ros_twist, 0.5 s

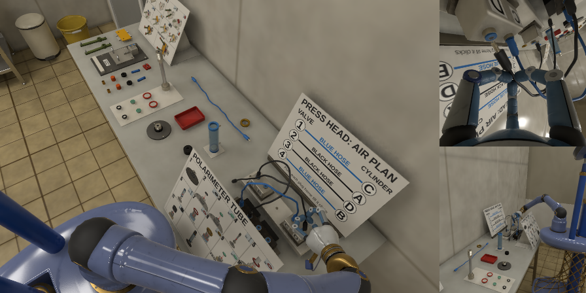R 584 -202 146, 39 80 -46, -34 58 74, 5, tips 0 -9 132, 10 6 133, -10 4 131. Base. Camera 160 -317 982, 35 47 -81, 80 -60 0

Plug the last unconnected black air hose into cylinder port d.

twist: {linear: {x: 0.001, y: 0.004, z: -0.004}, angular: {x: 0.00, y: 0.00, z: 0.00}}
gripper: {position: 0.000}
thumb: {thumb_x: 0.000, thumb_y: 0.000, thumb_z: 0.000}
index: {index_x: 0.000, index_y: 0.000, index_z: 0.000}
middle: {middle_x: 0.000, middle_y: 0.000, middle_z: 0.000}
cmd_vel: {linear: {x: 0.000, y: 0.000}, angular: {z: 0.000}}
